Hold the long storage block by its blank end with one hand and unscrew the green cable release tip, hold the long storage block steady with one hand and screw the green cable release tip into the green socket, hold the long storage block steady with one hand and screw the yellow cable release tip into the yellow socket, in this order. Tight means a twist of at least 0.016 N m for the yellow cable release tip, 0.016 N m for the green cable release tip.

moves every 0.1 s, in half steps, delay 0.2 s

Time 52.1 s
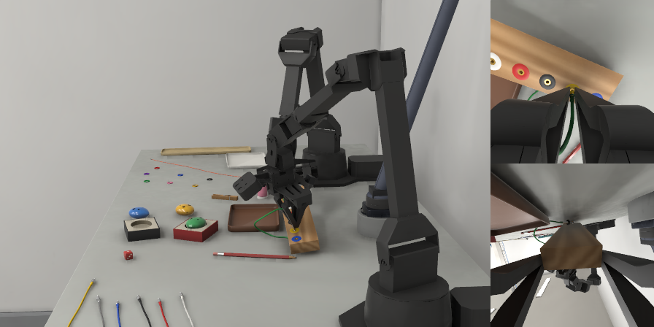C513 R531609637505521402599488502060 L525615592515597519553508415006

hold
L500486506501480498500
hold
hold
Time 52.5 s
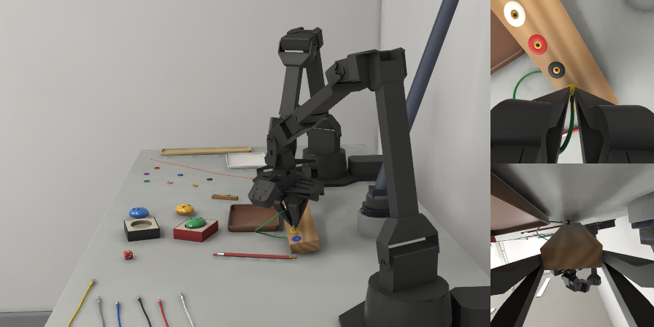C513 R531609637505521402599488502060 L525615592515597519582498442006

L500486506504500501514
hold
hold
hold
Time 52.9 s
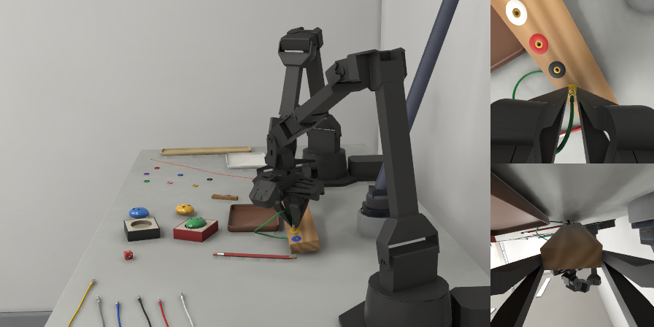C513 R531609637505521402599488502060 L526614592515597519582498443019

L497486505505506503500
L497486505510542512500
L497486505516582518500
L497486505520614525500
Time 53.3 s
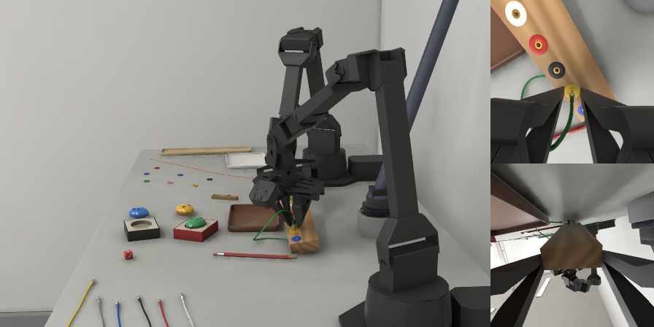C513 R531609637505521402599488502060 L526614593515597519579499439020

L497486505523628529500
L497486505523632529500
L497486505523634529500
L497486505523634529500
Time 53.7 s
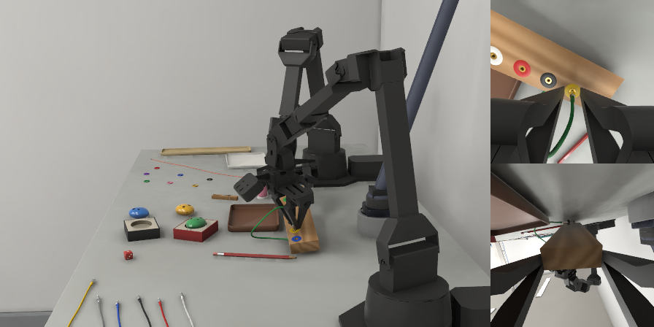C513 R531609637505521402599488502060 L525615592515597519533513407020

L497486505523634529500
L497484505523634529500
L497484505523634529500
L497484505525634528500
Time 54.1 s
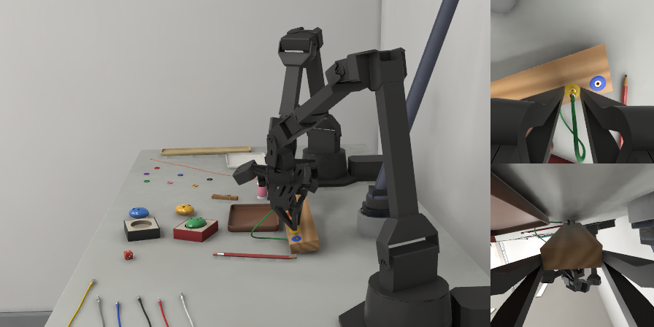C513 R531609637505521402599488502060 L525615592515597519459523412020

L497482505525634528500
L497482505525632528500
L497484505525632528500
L497482505525632528500
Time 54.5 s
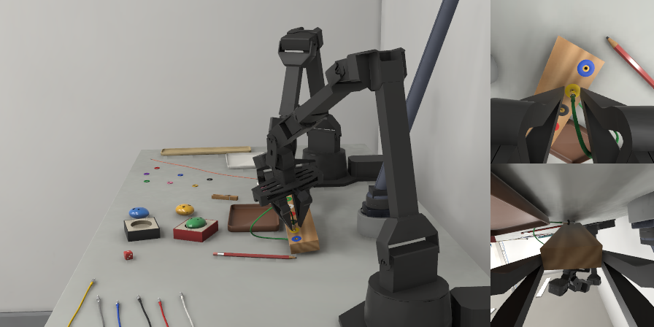C513 R531609637505521402599488502060 L526615592515597519408521467020

L497482505526632530500
L498482507526632530500
L496484507526632530500
L498484507526634530500
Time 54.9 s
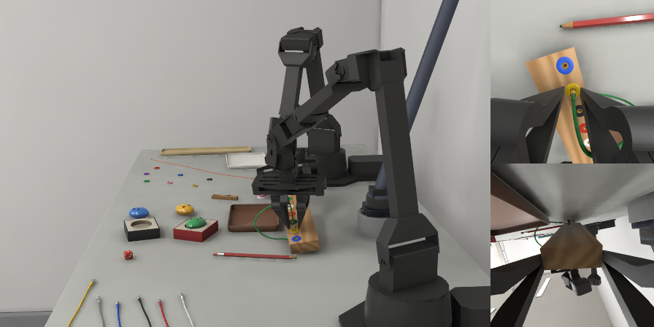C513 R531609637505521402599488502060 L526615592515597519413504549020

L498484507526634530500
L497484505524632531500
L497484505523632529500
L497484505523632529500
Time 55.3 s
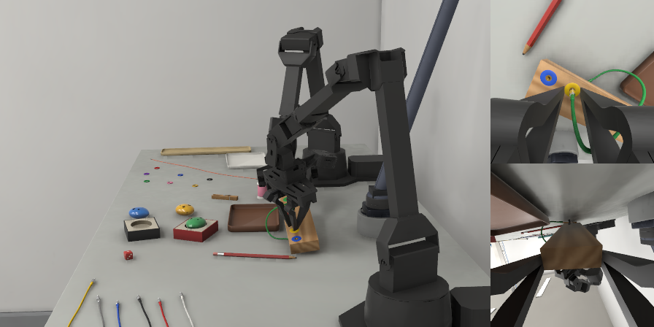C513 R531609637505521402599488502060 L526615592515597519470486594020

L500484506523628529500
L500484506519592522500
L500484506512552513500
L500484506508520506500
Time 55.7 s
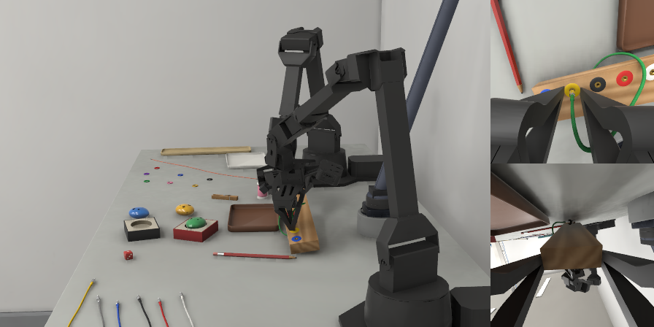C513 R531609637505521402599488502060 L525615592515597519539477589020

hold
hold
hold
hold
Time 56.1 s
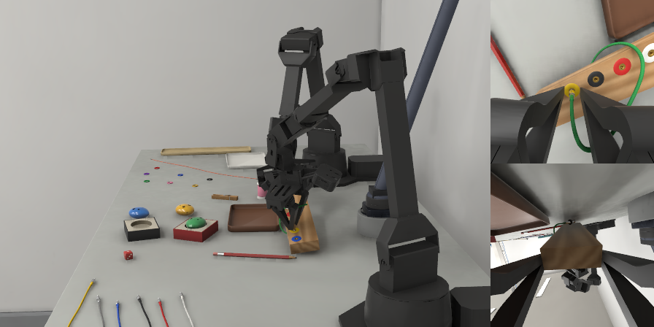C513 R531609637505521402599488502060 L525615592515597519547476585020

hold
L500484506505500503480
hold
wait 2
L500482506504500501500
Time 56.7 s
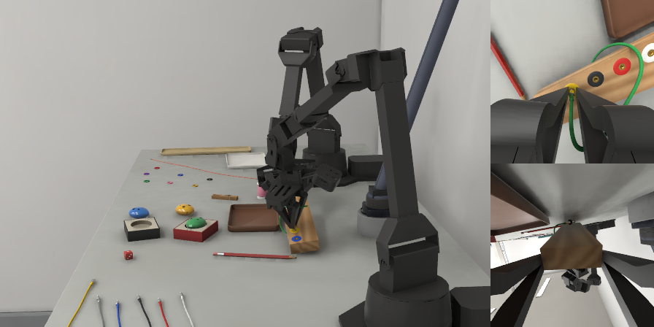C513 R531609637505521402599488502060 L525615592515597519547477585007

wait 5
L495478506498456494500
L493476506494414485500
L493476506489380478500
L493476506487370477500
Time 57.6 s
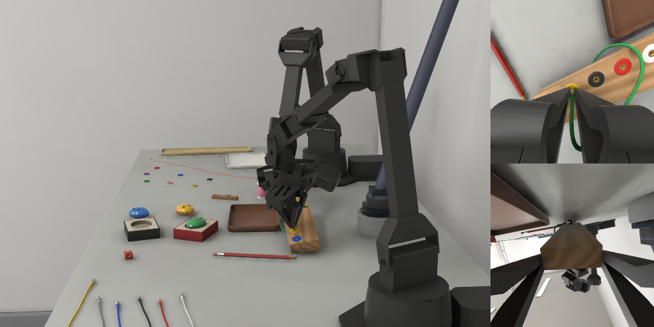C513 R531609637505521402599488502060 L525615592515597519537477590006

L493476506487366477500
L493476506487366477500
L493476506487366477500
L493476506485366477500
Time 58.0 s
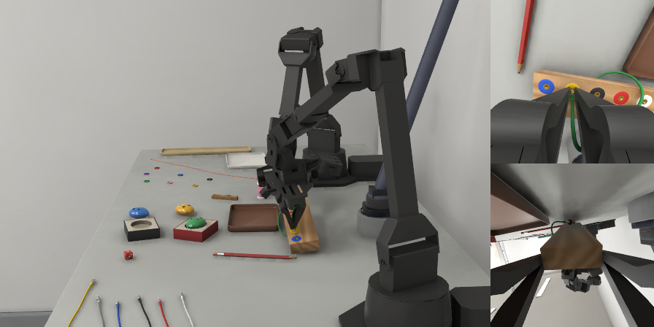C513 R531609637505521402599488502060 L525615592515597519466487593006

L493476506484366475500
L493478506484368475500
L493478506486368475500
L493478506486368475500
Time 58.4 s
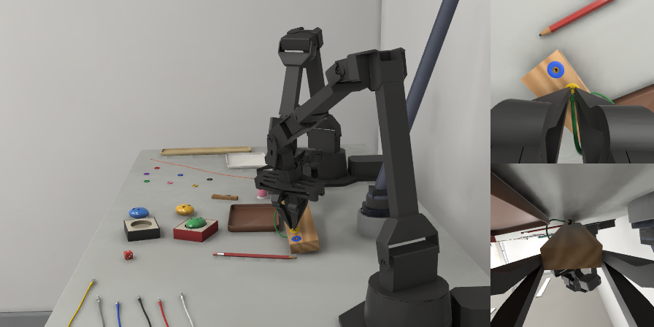C513 R531609637505521402599488502060 L525614592515597519411505545006

L495480506484366475500
L495480506484366475500
L495480506484366475500
L495480506484366475500
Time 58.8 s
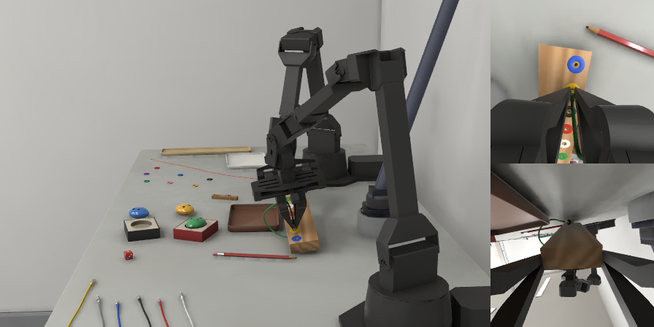C513 R531609637505521402599488502060 L525614592515597519406520472006

L496480507484366475500
L498480507484366475500
L497478505484368475500
L499476504484368475500
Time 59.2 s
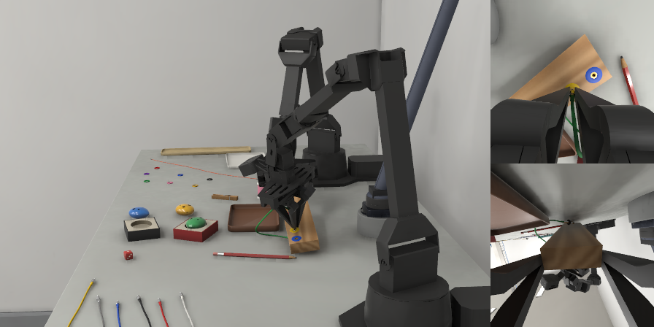C513 R531609637505521402599488502060 L525614592515597518454523414006

L497470505484368475500
L494464508487366477500
L492460509487366477500
L490460509489374478500
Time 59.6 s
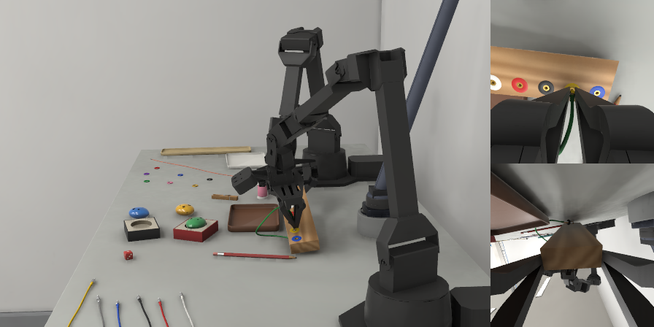C513 R531609637505521402599488502060 L525614592515597518528513405006

L488456508496408487500
L487454506501448496500
L487454506
hold
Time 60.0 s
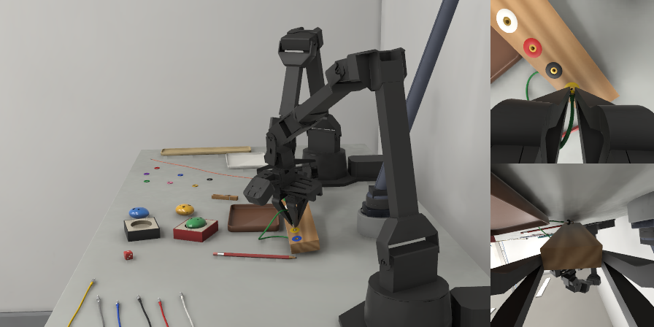C513 R531609636505521402599488502060 L525614592516597518580498440006

hold
hold
hold
hold
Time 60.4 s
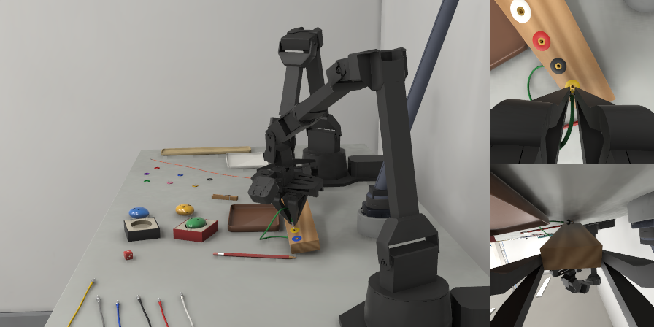C513 R531609637505521402599488502060 L525613591515597517583497444006

hold
L489444514
L486426523510504505500
L484422551511526509500
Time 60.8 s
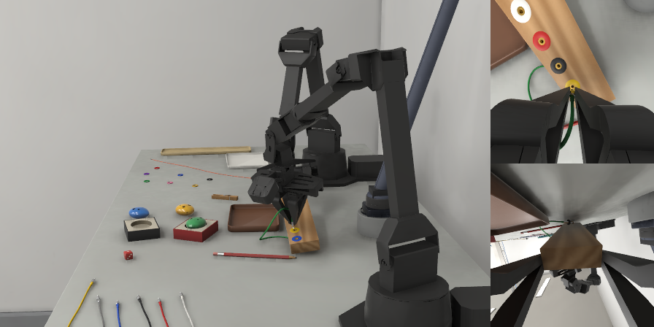C513 R531609637505521402599488502060 L525613591515597517583497444006

L482428580512552513500
L483442603515578516500
L485464617513594517500
L488474622516600518500
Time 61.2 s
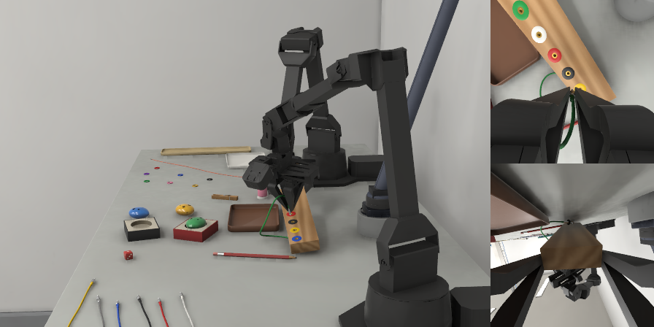C513 R531609637505521402599488502060 L523605596514597519577501436006

L493482625516596518500
L499498611515570516500
L504510591
L504510562
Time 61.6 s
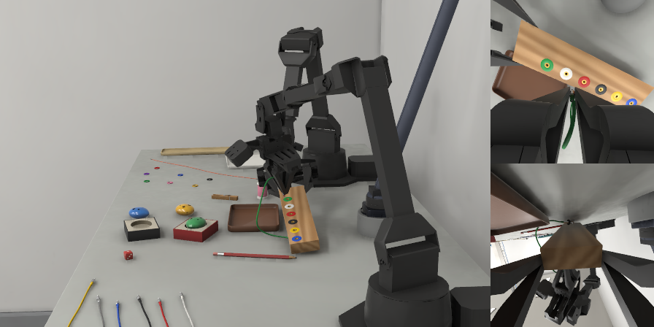C513 R531609636505521402599488502060 L521601616515597518529513405006

hold
L501492518505502503500
hold
hold
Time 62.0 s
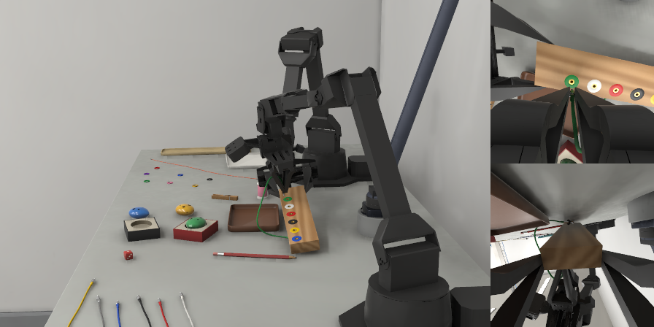C513 R531609637505521402599488502060 L521605625515597518518516403006

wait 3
L507488504502504501500
L513490502502506501500
L516490506502508501500
L515488510
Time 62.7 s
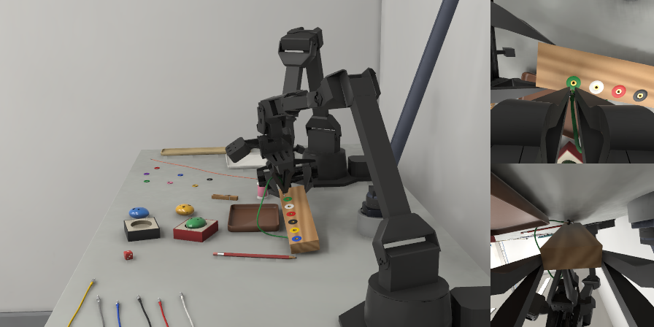C513 R531609637505521402599488502060 L521605625515597519517516403006

L512488511
hold
hold
hold
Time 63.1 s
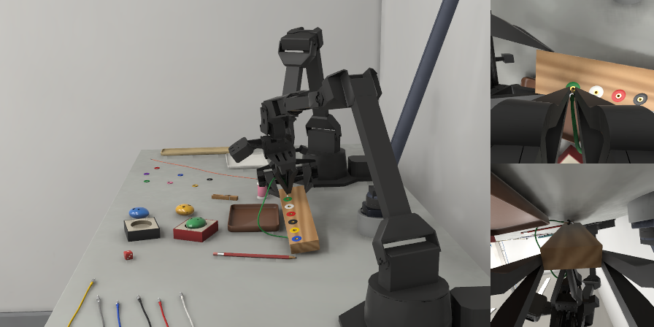C513 R531609637505521402599488502060 L523605625515597518515516402006

hold
hold
hold
L497484505
L495484504504500501500
L492484502
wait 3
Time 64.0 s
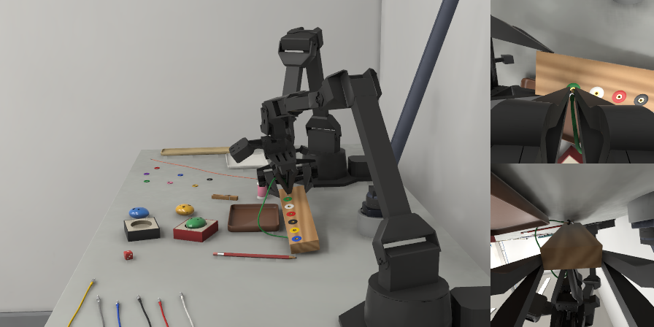C513 R531609637505521402599488502060 L523606625515597518515516402006

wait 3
L499482504
L502482506
L504482505
hold
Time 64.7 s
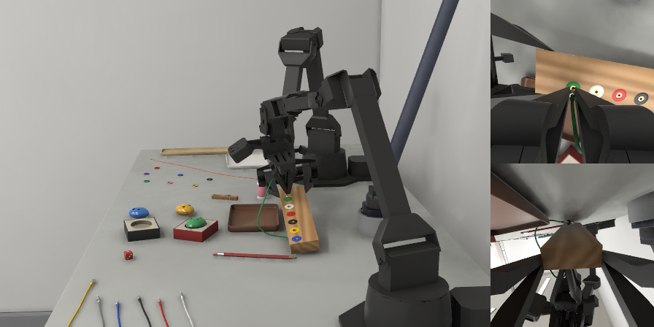C513 R531609637505521402599488502060 L523606625515597518515516402006

hold
hold
hold
hold
hold
L504482507
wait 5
L502488506502500501500
L504494505
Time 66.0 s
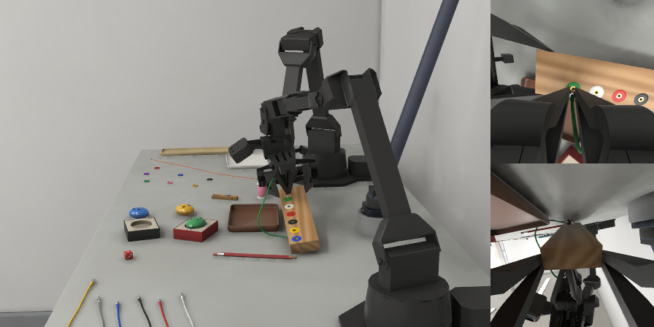C513 R531609637505521402599488502060 L523606625515597518515516402006

L504496505500500500500
hold
hold
hold
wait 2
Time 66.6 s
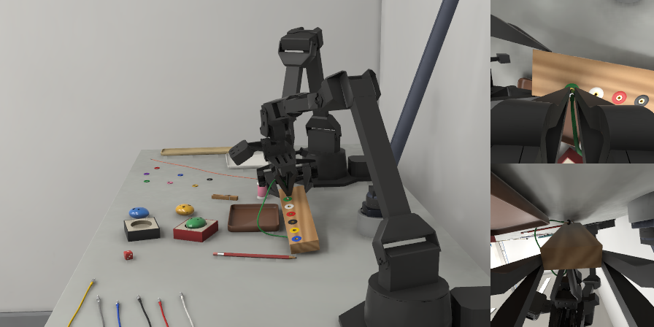C513 R531609637505521402599488502060 L523607625516597517515514402006

hold
L500464508509500503500
L501446510512500505500
L501442510
L500440508
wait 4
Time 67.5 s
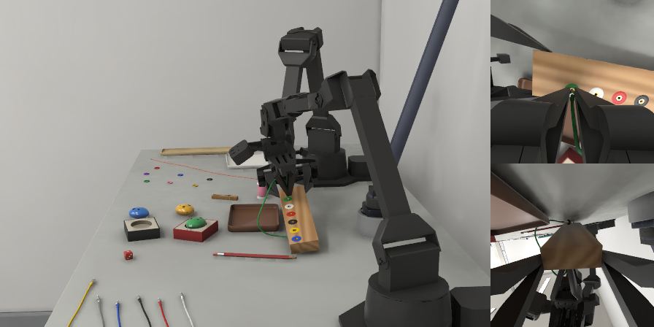C513 R531609637505521402599488502060 L524607625516597517515514402006

hold
L501440510514502506500
hold
L501440510
L500444508
hold
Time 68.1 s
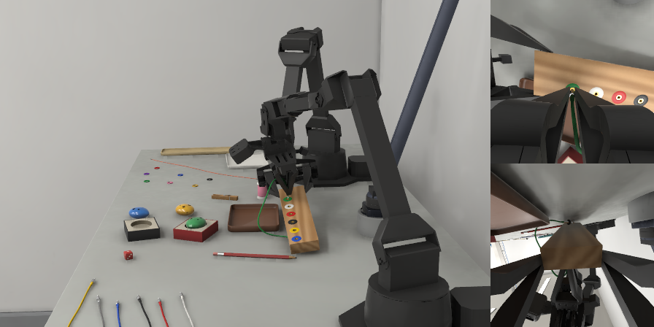C513 R531609637505521402599488502060 L524606625515597518515516402006

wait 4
L495448506512500505500
L493448504
L491448505512498505500
hold
hold
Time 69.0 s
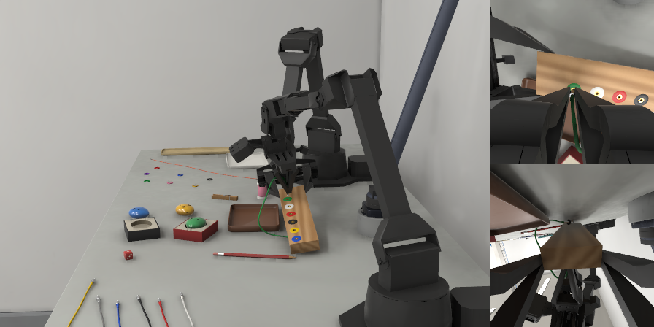C513 R531609637505521402599488502060 L523605626515597518514516402006

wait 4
L494476502505500503500
L494498502500500500500
L494504500
hold
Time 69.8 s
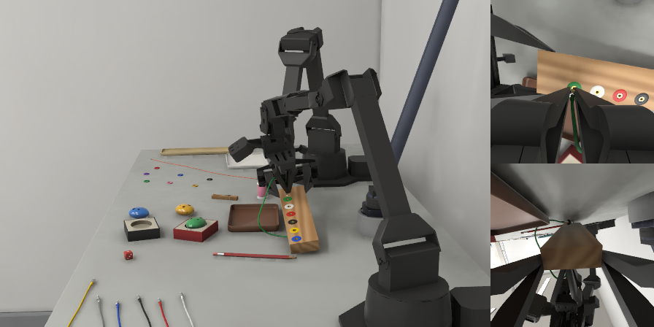C513 R531609637505521402599488502060 L523605626515597518515516402006

L494498502
hold
hold
hold
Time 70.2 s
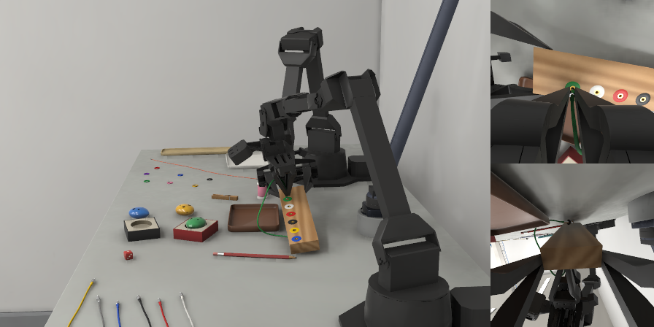C513 R531609637505521402599488502060 L523607625515597517515515402006

hold
hold
L495468506507500502500
L496448507509500503500
L497444509512500505500
L497442509
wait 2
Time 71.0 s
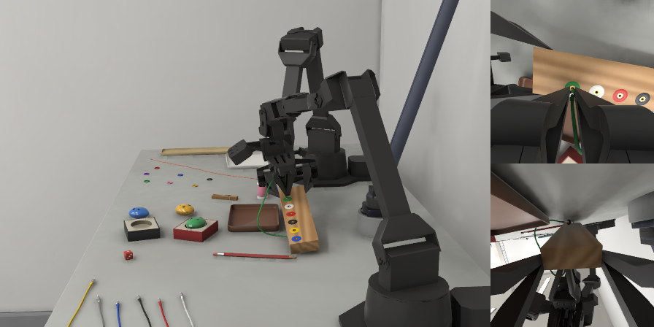C513 R531609637505521402599488502060 L523607625515597517515515402006

hold
hold
hold
hold
L496442507
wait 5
L498444509
L503446510
hold
hold
hold
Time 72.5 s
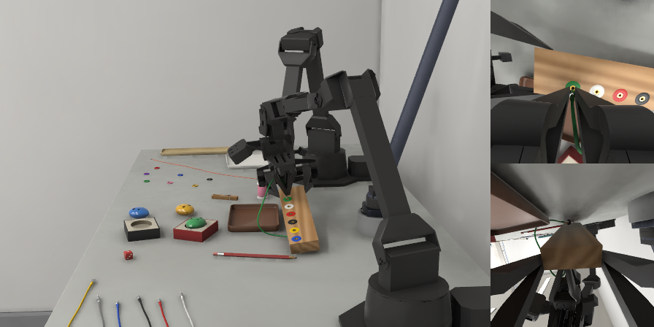C513 R531609637505521402599488502060 L523606625515597517515515402006

hold
hold
L502446508
hold
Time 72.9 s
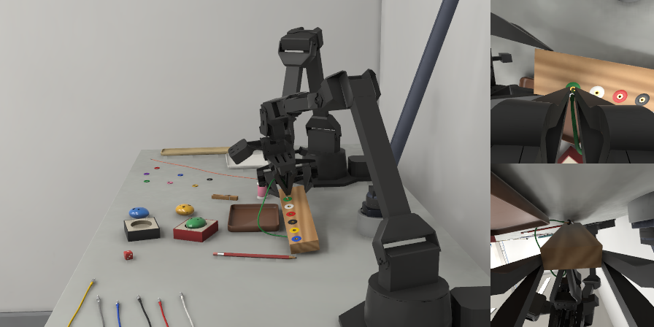C513 R531609637505521402599488502060 L523606625515597517515515402006

hold
L502448508
hold
hold
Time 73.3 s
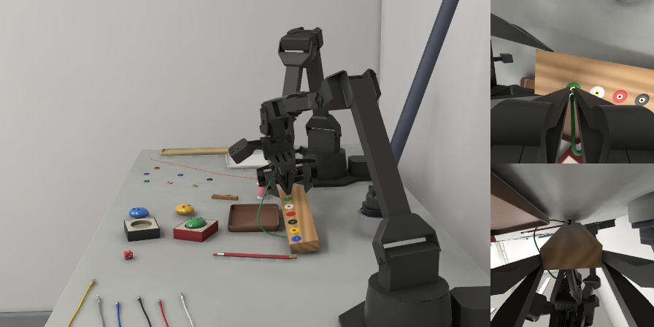C513 R531609637505521402599488502060 L523606625515597518515515402006

hold
hold
hold
hold
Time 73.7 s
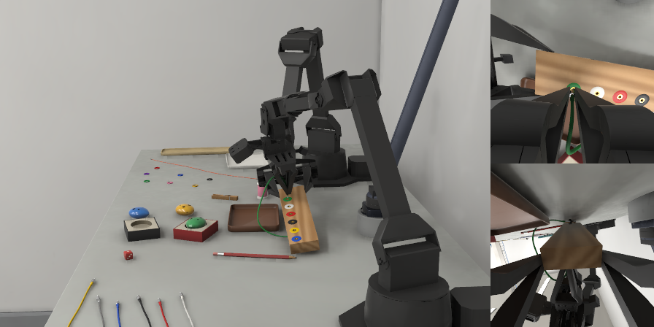C513 R531609637505521402599488502060 L523606626515597518515515402006

hold
hold
L502472506507500502500
L501490504502500501500
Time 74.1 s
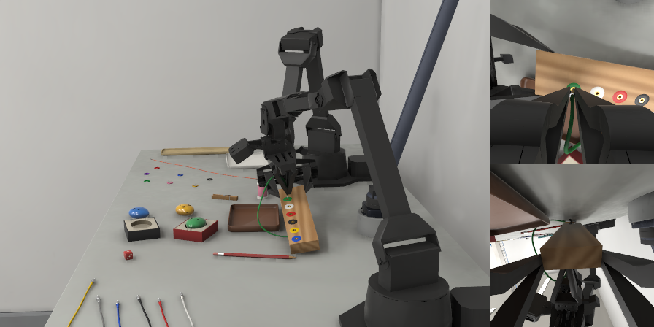C513 R531609637505521402599488502060 L523606626515597518515515402006

L503494503500500500500
hold
hold
L502490506
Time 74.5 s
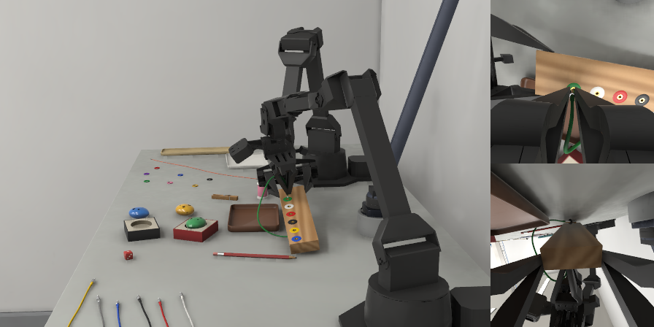C513 R531609637505521402599488502060 L523606625515597517515515402006

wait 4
L500464508509502503500
L501444510512502505500
L499440511
hold
L499440511
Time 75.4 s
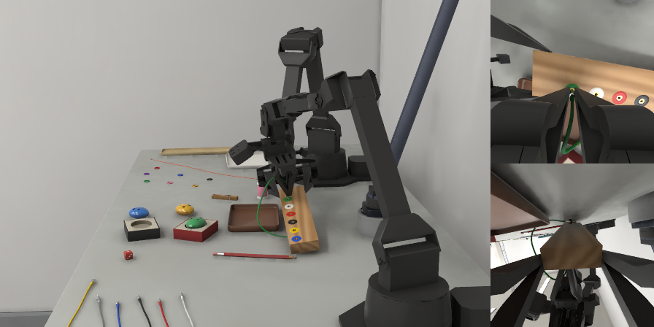C513 R531609637505521402599488502060 L524607625516597516515514402006

hold
hold
L501444510512500505500
hold
hold
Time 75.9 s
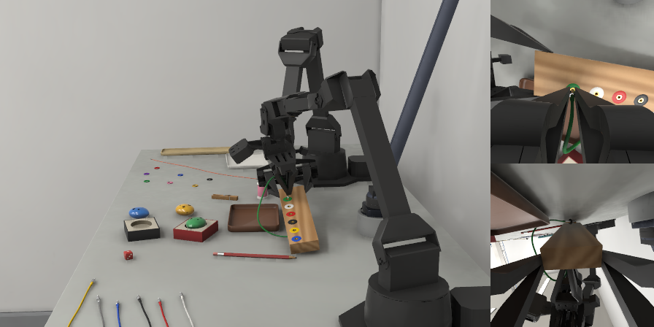C513 R531609637505521402599488502060 L524606625516597516515514402006

L497444509
L494444508512498505500
L492444507
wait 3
L494444508
